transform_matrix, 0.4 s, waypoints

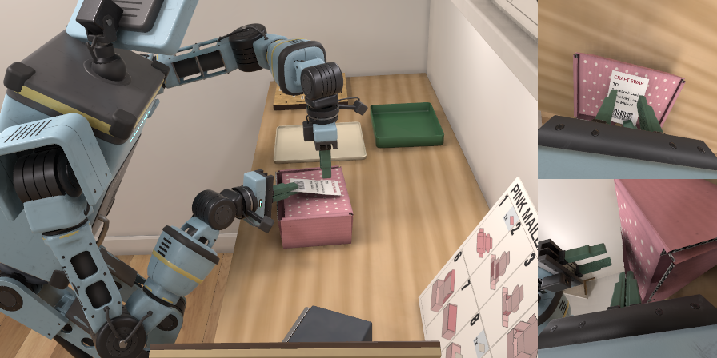R 495 -6 98, 74 65 -17, -13 -11 -98, 0. L 573 23 132, 0 1 -100, 8 -100 -1, 36. Base. Camera 576 -1160 764, -10 87 -48, 99 7 -8
right matrix: 0.661 -0.133 0.739 0.495 -0.751 -0.111 0.651 -0.006 -0.005 -0.985 -0.174 0.098; gripper: 0.000
left matrix: 0.997 0.078 0.001 0.573 0.078 -0.997 0.007 0.023 0.002 -0.007 -1.000 0.132; gripper: 0.036
base: 0.000 0.000 0.000

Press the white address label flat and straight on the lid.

right matrix: 0.661 -0.134 0.738 0.497 -0.750 -0.111 0.651 -0.005 -0.005 -0.985 -0.174 0.098
left matrix: 0.997 0.078 0.001 0.573 0.078 -0.997 0.007 0.022 0.002 -0.007 -1.000 0.094
